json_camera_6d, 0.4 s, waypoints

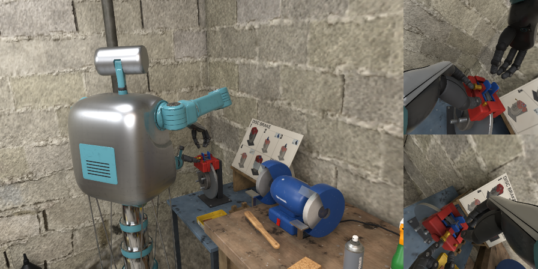R -1 58 1799, 16 99 5, 84 -16 51, 20, tips 15 29 124, 21 64 125, 4 65 126. L -31 135 1776, 87 13 47, 45 15 -88, 14, tips 15 -26 125, 15 -68 125, 6 -44 74. Base. Camera 909, -5 -96 -29
{"right": {"position": [-0.001, 0.058, 1.799], "rotation": [-0.514, 0.042, 0.857, 0.843, -0.159, 0.513], "gripper": 0.020, "thumb": [0.015, 0.029, 0.124], "index": [0.021, 0.064, 0.125], "middle": [0.004, 0.065, 0.126]}, "left": {"position": [-0.031, 0.135, 1.776], "rotation": [0.187, -0.980, -0.072, 0.452, 0.151, -0.879], "gripper": 0.014, "thumb": [0.015, -0.026, 0.125], "index": [0.015, -0.068, 0.125], "middle": [0.006, -0.044, 0.074]}, "base": [0.000, 0.000, 0.000]}

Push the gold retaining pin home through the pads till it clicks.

{"right": {"position": [0.000, 0.058, 1.799], "rotation": [-0.514, 0.042, 0.857, 0.843, -0.158, 0.514], "gripper": 0.020, "thumb": [0.015, 0.029, 0.124], "index": [0.021, 0.064, 0.125], "middle": [0.004, 0.065, 0.126]}, "left": {"position": [-0.023, 0.134, 1.780], "rotation": [0.187, -0.980, -0.070, 0.453, 0.149, -0.879], "gripper": 0.016, "thumb": [0.015, -0.026, 0.125], "index": [0.015, -0.070, 0.126], "middle": [0.006, -0.044, 0.074]}, "base": [0.000, 0.000, 0.000]}
